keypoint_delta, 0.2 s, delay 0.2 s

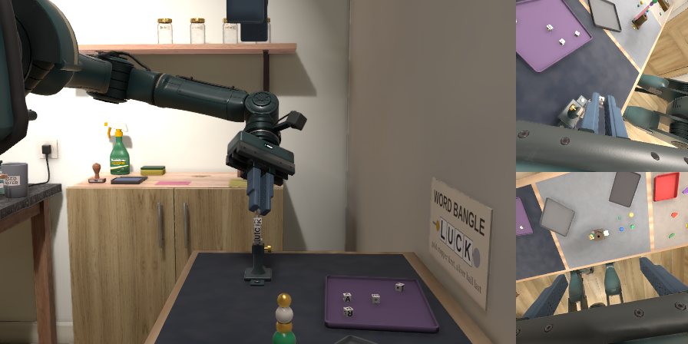R -5 -52 386, 0 100 0, -3 0 -100, 110. L 3 179 876, -2 69 -73, -85 -40 -35, 10. Base. Camera 1008, 0 14 99, 100 0 0

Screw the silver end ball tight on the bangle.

R500500500 L493500500503518517499480481 B500500500
